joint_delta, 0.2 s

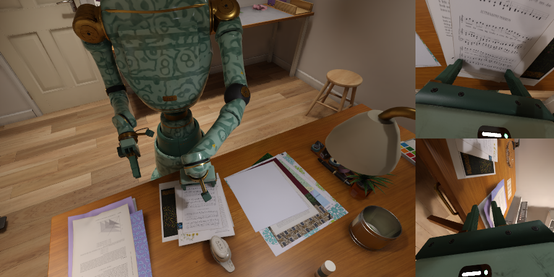R joints -9 5 -17 117 6 -46 -71, 453 -130 68, 84 21 -50, 49 11 87, 29. L joints 57 6 -59 54 93 -118 -101, 492 88 16, -27 0 -96, 1 -100 0, 96. Torso joints 323. Base. Camera 956 93 695, -72 6 -69, 10 99 -3

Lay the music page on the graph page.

R493454457491397493558500 L499500500498498502499501 B500500500
